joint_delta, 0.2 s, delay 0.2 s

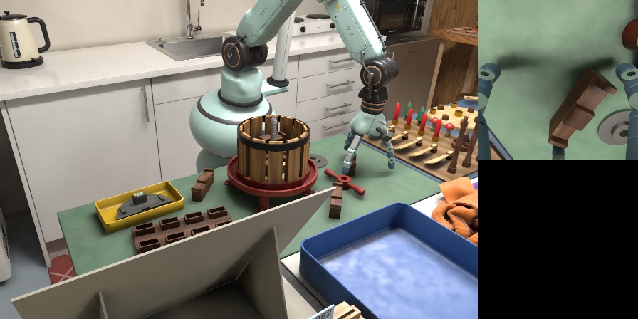R joints -9 28 102 -4 43 150, 462 69 30, -4 -3 -100, -74 -67 5, 142, tips 0 -82 147, 71 41 147, -71 41 146. Torso joints 243. Base. Camera 1138 -778 576, -74 48 -47, 54 84 -1

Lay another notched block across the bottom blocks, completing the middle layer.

R500499501500499499490t500500500i489494504m511493504 B500500500
